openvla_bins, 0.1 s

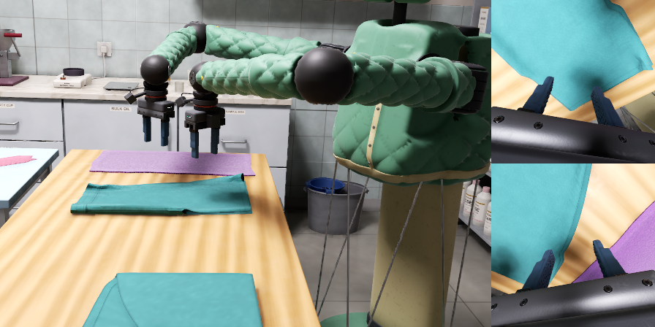R -268 -71 1731, -4 96 28, -79 -20 58, 61. L -115 -34 1628, -3 96 28, 71 -18 68, 60. Base. Camera 1375, 4 -96 -28

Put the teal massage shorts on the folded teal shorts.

132 131 129 128 118 125 141 124 133 122 128 139 131 139 128 128 128
